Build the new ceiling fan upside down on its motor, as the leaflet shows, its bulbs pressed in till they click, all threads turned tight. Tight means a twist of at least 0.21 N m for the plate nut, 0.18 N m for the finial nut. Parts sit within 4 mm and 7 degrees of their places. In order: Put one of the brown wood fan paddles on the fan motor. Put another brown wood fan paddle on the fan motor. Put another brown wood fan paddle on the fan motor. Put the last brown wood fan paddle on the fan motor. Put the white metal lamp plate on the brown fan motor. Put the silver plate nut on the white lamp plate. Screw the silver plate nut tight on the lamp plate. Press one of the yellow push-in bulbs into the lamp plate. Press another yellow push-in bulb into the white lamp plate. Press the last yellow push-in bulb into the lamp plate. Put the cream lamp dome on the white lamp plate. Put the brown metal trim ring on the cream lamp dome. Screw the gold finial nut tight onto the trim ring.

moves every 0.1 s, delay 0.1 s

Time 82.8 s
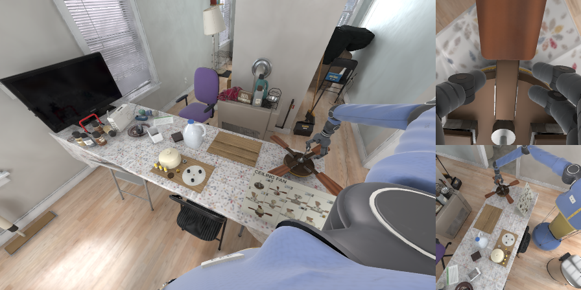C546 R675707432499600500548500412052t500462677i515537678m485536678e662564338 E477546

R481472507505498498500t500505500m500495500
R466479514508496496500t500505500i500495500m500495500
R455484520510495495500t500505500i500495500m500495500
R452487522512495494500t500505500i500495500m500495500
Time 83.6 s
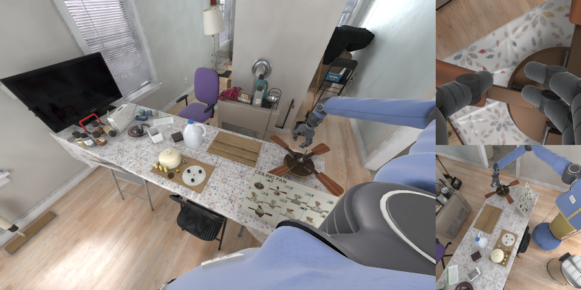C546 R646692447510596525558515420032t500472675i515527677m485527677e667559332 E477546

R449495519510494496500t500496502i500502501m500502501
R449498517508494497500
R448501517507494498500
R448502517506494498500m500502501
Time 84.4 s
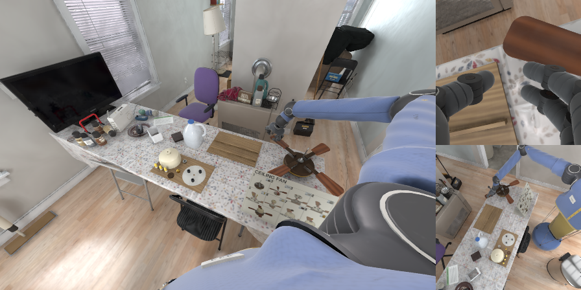C546 R601692464511587547573526436032t500472677i515526678m485527678e654563349 E477546

R447505507503493500500
R445505504502493501500
R445505501501493500500e473507523
R445505498501493500500e473506522
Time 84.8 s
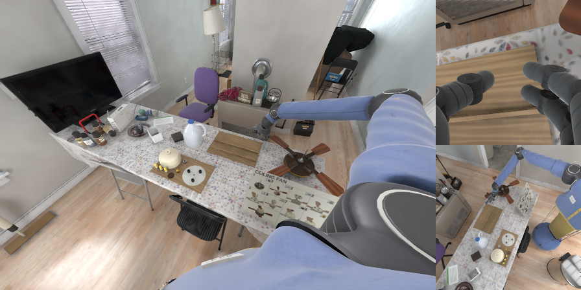C546 R578695468506586551579527445032t500472677i515526678m485527678e644566358 E477546

R445504495500493501500e475508519
R447506491500493501500e476509517
R446505488500492500500
R447505484500492500500
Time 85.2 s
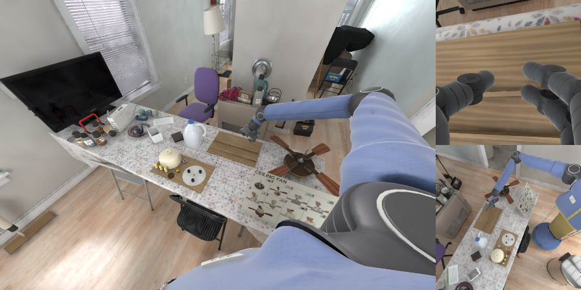C546 R554698466500585552584528454032t500472677i515526678m485527678e633569367 E477546

R449505481500493501500
R450505478500493501500
R451504475499493500500e477507513
R452504473499493500500e474505514
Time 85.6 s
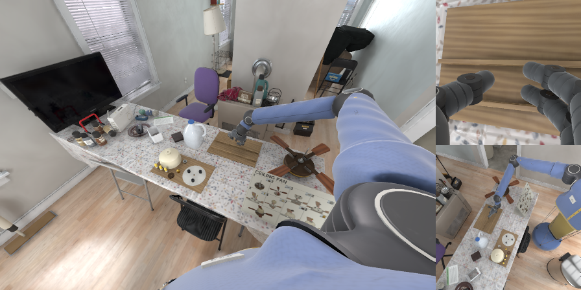C546 R531701458494586552589528464032t500472677i515526678m485527678e624573373 E477546

R452504471498493500500
R455505468497494500500
R457504466496494500500
R458504465495493499500
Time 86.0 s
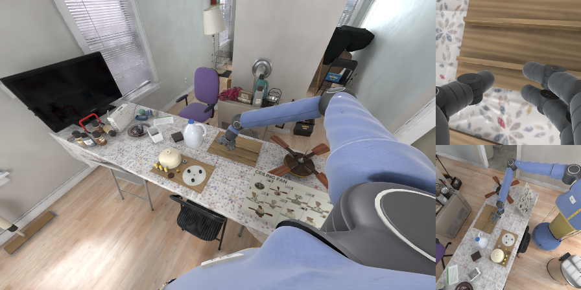C546 R511704446490587548592526472032t500472677i515526678m485527678e613575378 E477546

R458504463495493499500
R459504463494494498500e469506512
R460503462493494498500e466502513
R460503462492494497500
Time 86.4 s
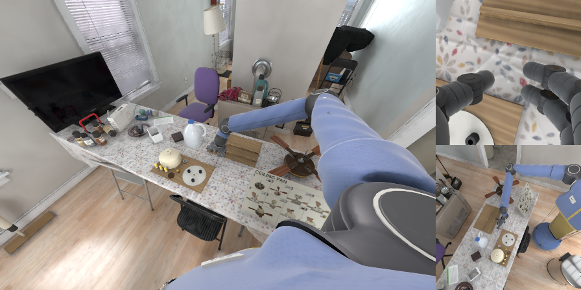C546 R493707430487591540595523480032t500472677i515526678m485527678e601578383 E477546

R461504461491494496500
R462504460489495495500
R463503459488495494500
R463503459488494494500
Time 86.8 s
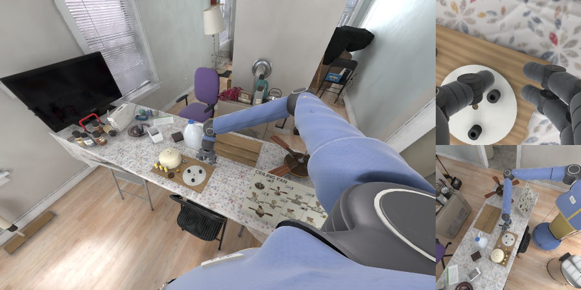C546 R476709413489596527598515486032t500472677i515526678m485527678e584580388 E477546

R463504459488494494500
R465505460488495494500e448506505
R469506465489496495500
R475508473491496496500
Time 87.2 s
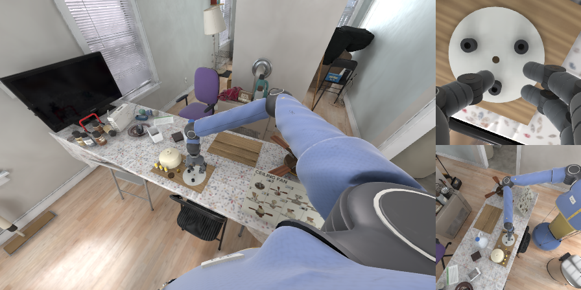C546 R461712395496600509600505492032t500472677i515526678m485527678e563583391 E477546

R486511484
R496510493498499499500
R500506498
hold
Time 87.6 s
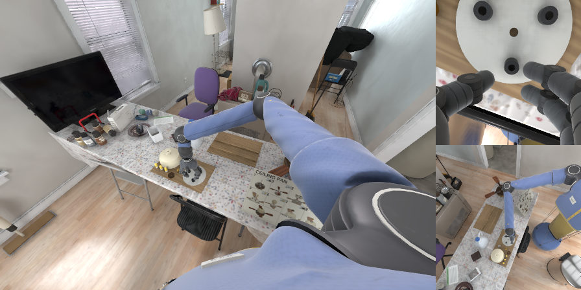C546 R455716387500600500600500496032t500472677i515526678m485527678e553586391 E477546

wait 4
R500499499
hold
R500499499
R500499499
hold
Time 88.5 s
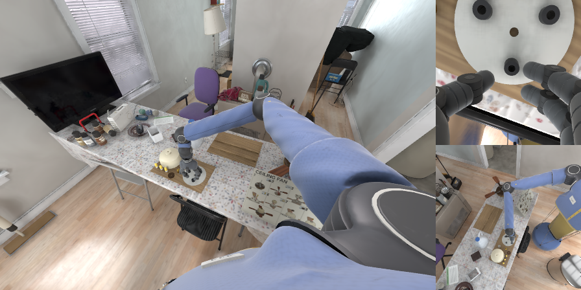C546 R454717388500600500600500496032t500472677i515526678m485527678e552587391 E477546

R500500499
R500504500
R500510500
R499516500
R499518500
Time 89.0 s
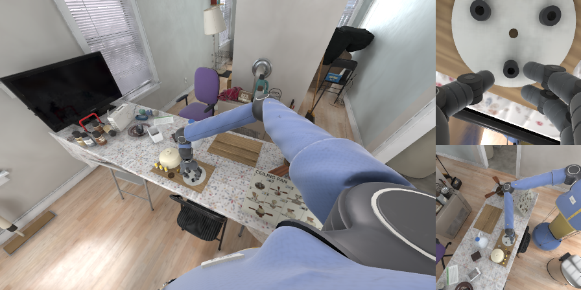C546 R455719388500600500600500496032t500472677i515526678m485527678e552588390 E477546

R499516499
R500512498
R499505498
R499500499
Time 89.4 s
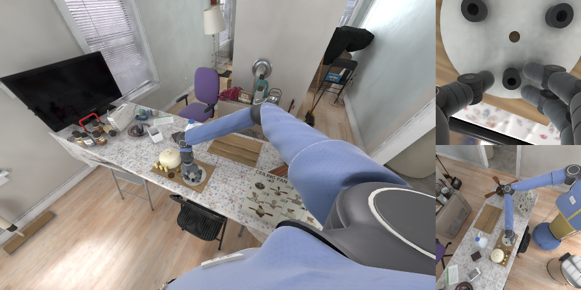C546 R455727388500600500600500496032t500472677i515526678m485527678e551593389 E477546

hold
Rt500504500i500496500m500496500
Rt500512500i500489500m500488500
Rt500509500i500492500m500492500
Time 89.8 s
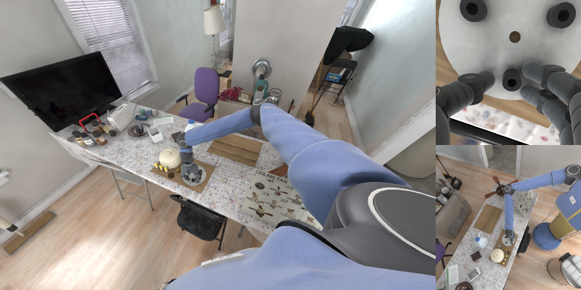C546 R455728388500600500600500496028t500474677i515524678m485525678e550593389 E477546

Rt500509497i500493498m500493498
Rt500519491i500486494m500485493
Rt500522489i500483493m500482492
hold
R500495499t500521490i500484494m500483493
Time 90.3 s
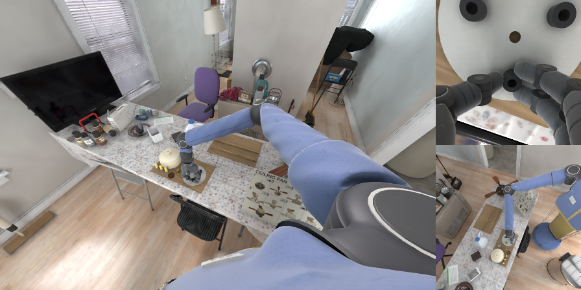C546 R455728388500600500600500496010t500484675i515516677m485517677e550593389 E477546

R499491499i500484494m500482493
R499486499t500522489i500483493
R500482499i500482493m500481493
R500483499t500524488i500480492m500480492
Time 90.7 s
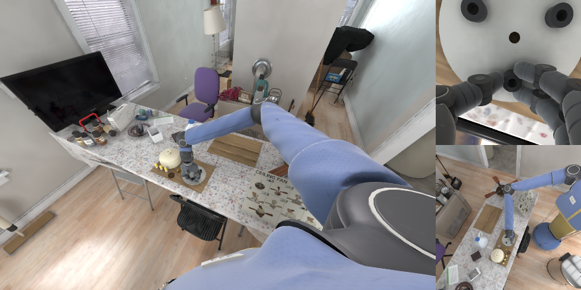C546 R454725388500600500600500496009t500484675i515516677m485516677e551591389 E477546

R500489499t500527486i500478490m500477491
R500494499t500529484i500477488m500476489
hold
Ri500477489
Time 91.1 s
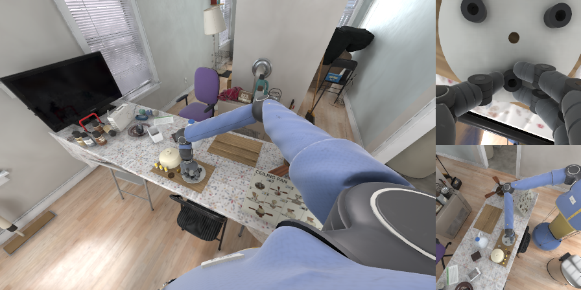C546 R455720388500600500600500496009t500485675i515515677m485516677e552589390 E477546

hold
R499497498
R500492498
R502486499
R511480501501503500500
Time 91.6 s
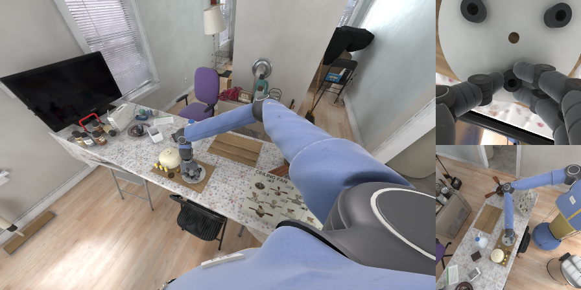C546 R455719388500600500600500496009t500485675i515515677m485516677e552588390 E477546

R523476503500505499500
R536475504500507499500
R546477506500509499500
R550478507500510499500e549483497
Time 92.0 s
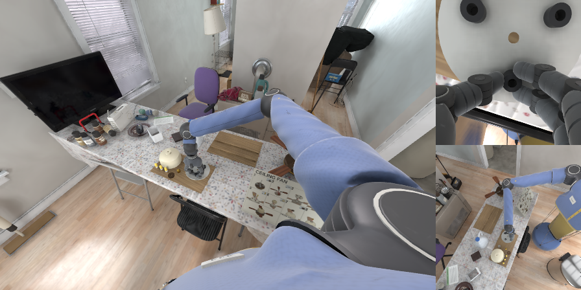C546 R462711389500600500600500491009t500485675i515515677m485516677e563583391 E477546

R550479507500510499500
R549479506500510499500
R549479506500509499500
R550479506500509498500
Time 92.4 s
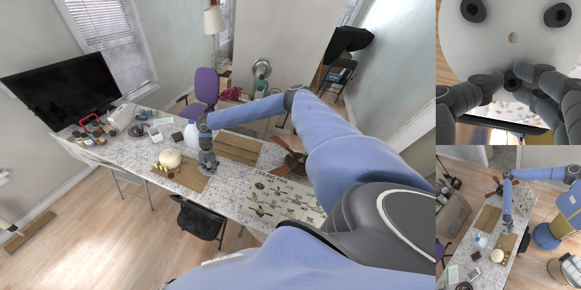C546 R486702393500600500597500474009t500485675i515515677m485516677e585576389 E477546

R551479506500510498500
R549479506500510499500e544483485
R550478507500510499500
R550478507500510498500
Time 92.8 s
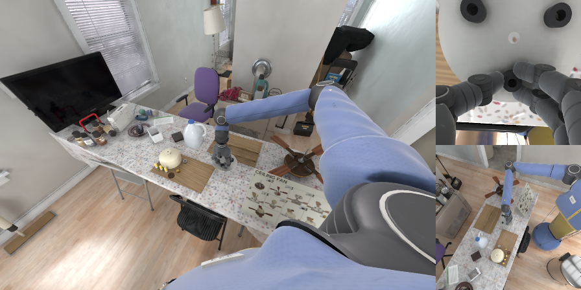C546 R508693396501600500592499460009t500485675i515515677m485516677e606569383 E477546

R550479506500509498500
R549479507500509499500
R549478506500510499500
R550478506500510498500e536487476
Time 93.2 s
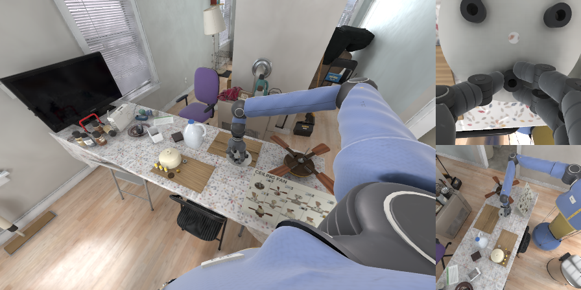C546 R530684400502600499585498447009t500485675i515515677m485516677e626564373 E477546

R549479506500510498500e536487474
R549479507500510498500t500528485i500476488e533490474
R550479507501509498500e534491471
R550481506501509499500e531494471
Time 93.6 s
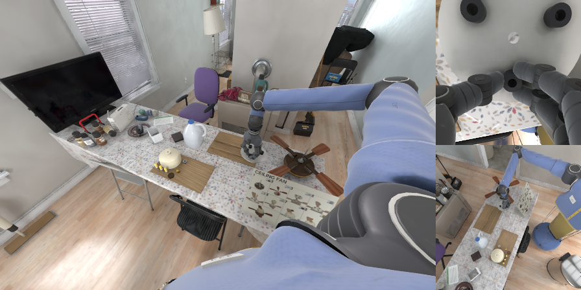C546 R553676403503600498576496435009t500485675i515515677m485516677e642558361 E477546

R551483506500510499500e529495471
R552486507500511498500e526494473
R552490506501510498500
R552491507501510498500
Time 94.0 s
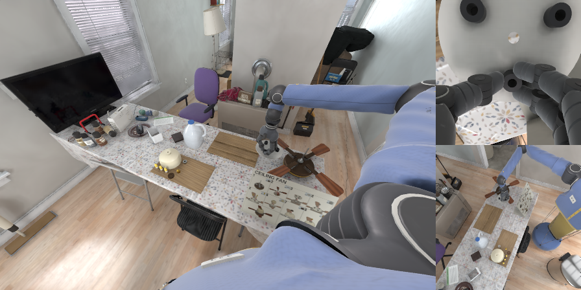C546 R575670406504600498565496424009t500485675i515515677m485516677e655555348 E477546

R553493506501510498500
R553496506501511498500
R553498507501511498500
R553498507501510498500
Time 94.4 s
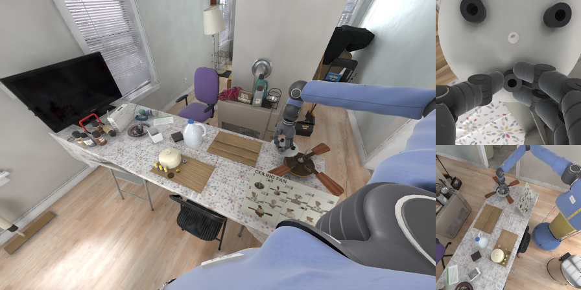C546 R599667410505600498552496415008t500485675i515515677m485516677e665554336 E477546

R553498507501510498500
R553497506501511498500
R551498506501510498500
R545501505501509498500
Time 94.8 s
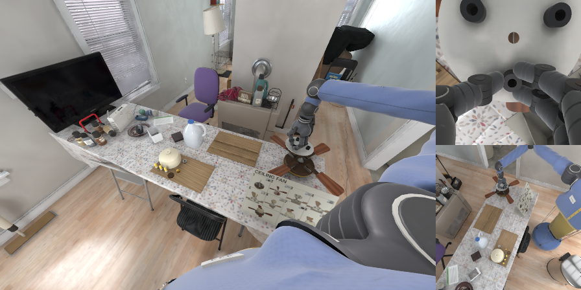C546 R622667414506600497537495407008t500485675i515515677m485516677e671554327 E477546

R535504504501507498500
R519508502
R506509500501501499500
R499505498
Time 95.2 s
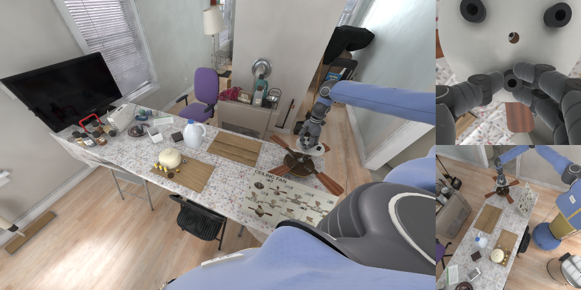C546 R638670416507600497528495404008t500485675i515515677m485516677e673555323 E477546

R498500498
hold
hold
hold
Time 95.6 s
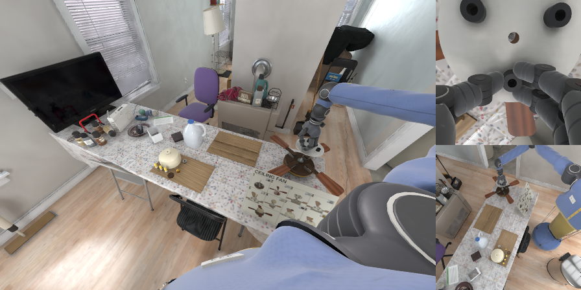C546 R638672416507600498527496404008t500485675i515515677m485516677e673555323 E477546

hold
hold
hold
R498497498
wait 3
R500500500
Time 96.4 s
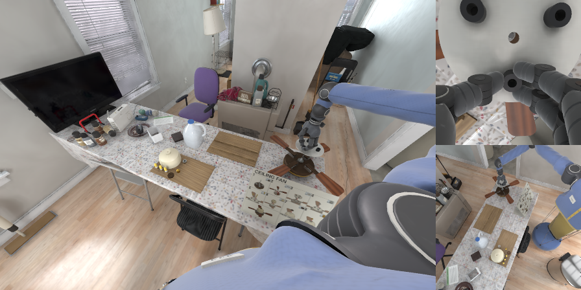C546 R638672416507600498528496404008t500485675i515515677m485516677e673555323 E477546

R500503501
R499505501500500499500
R499507499
R500513498e497500507
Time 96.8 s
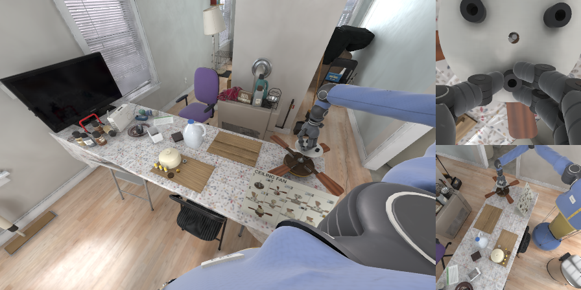C546 R638674417508600497528495404008t500485675i515515677m485516677e672555324 E477546

R500520498e496500510
R499528499
R499535499t500527486i500475487
R500536498
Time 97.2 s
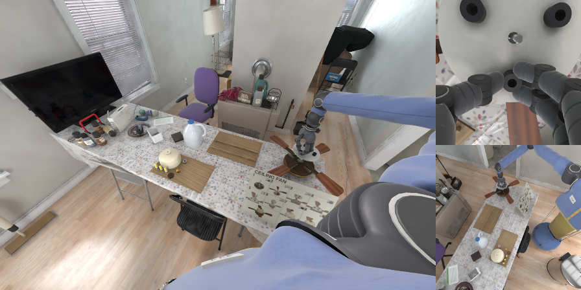C546 R638686417508600497528495404009t500484675i515515677m485516677e670556327 E477546

R500531498
R499522498
R499515498
R499511498
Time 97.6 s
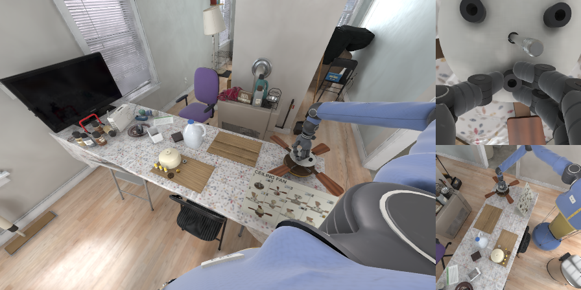C546 R638700417508600497527495404008t500484675i515515677m485516677e667559331 E477546

R499508498
R499507498
R500506499
R500502499
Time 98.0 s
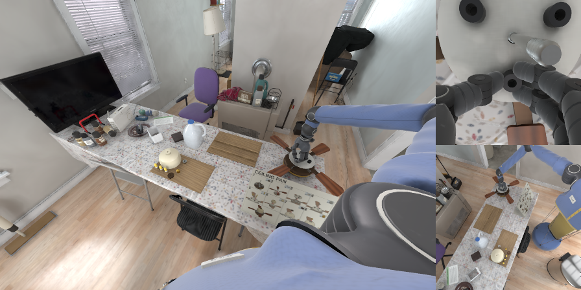C546 R638704416508600497528495404008t500484675i515515677m485516677e666560333 E477546

hold
R499498499
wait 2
Rt500520491i500482492m500483493
Rt500506498i500495498m500495498
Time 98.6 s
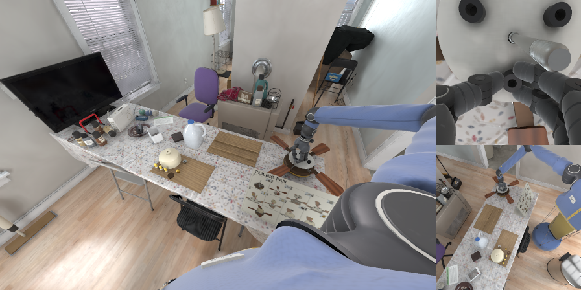C546 R638705417508600498527496404008t500484675i515514677m485516677e666561333 E477546

Rt500499500i500501500m500501500
Rt500498500i500502500m500502500
Rt500497500i500502500m500503500
Rt500495500i500504500m500504500
Rt500490501i500508500m500508500
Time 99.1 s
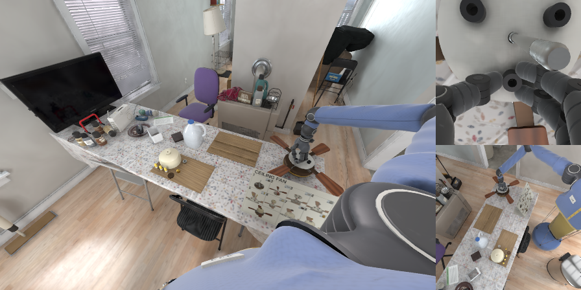C546 R638705417508600498527496404014t500482675i515518677m485519677e666561333 E477546

Rt500489501i500508500
Rt500489502m500504501
Rt500491502
R499498499t500493502i500501501
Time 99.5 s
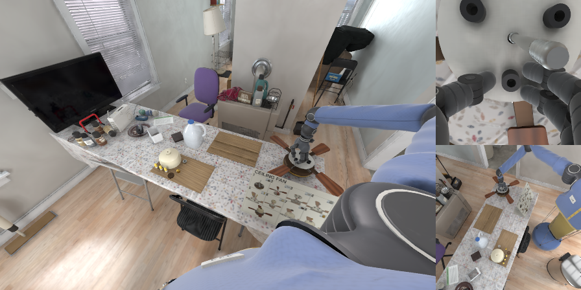C546 R638705417508600498527496404029t500474675i515525677m485526677e666561333 E477546

R499494499
R499487499
R499476498t500502500
R494470498501500500500t500501500i500503500m500503500
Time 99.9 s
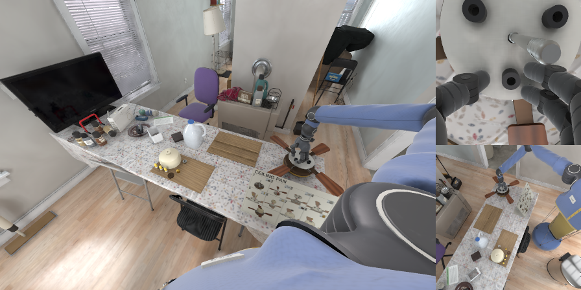C546 R638703417508600498527496404038t500466677i515527678m485527678e667560332 E477546

R479476499506500500500t500502500
R465487500511499499500m500503500
R453495500515499499500
R447500501517499499500
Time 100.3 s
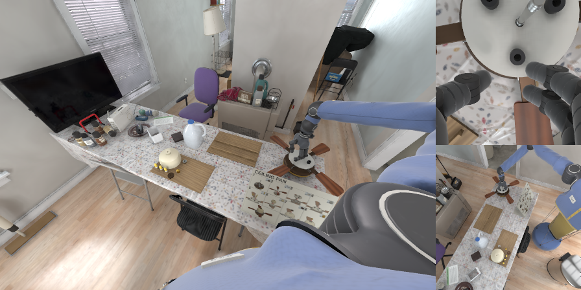C546 R630693417509599507528504404039t500468677i515530678m485529678e670558328 E477546

R446502501517499499500
R445503501517499499500
R445503500516499499500e492504515
R445504500514498500500
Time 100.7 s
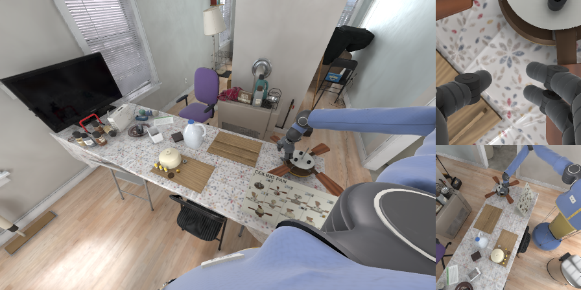C546 R607694419510594531530527408039t500469677i515530678m485530678e670560329 E477546

R445503502511498501500
R445505500509499502500
R446504502506499503500
R446504502504498504500e476509528
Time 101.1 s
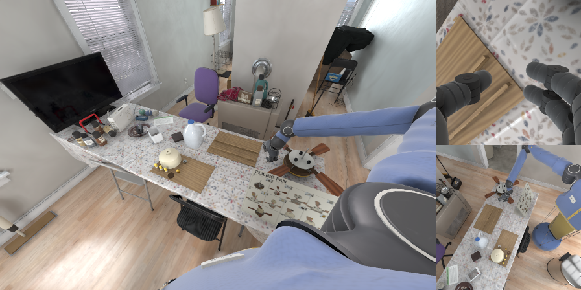C546 R583696420509588547531543415039t500469677i515530678m485530678e662563339 E477546

R447503503502498504500
R446503502500498504500
R447504502500498504500
R446504502500498505500
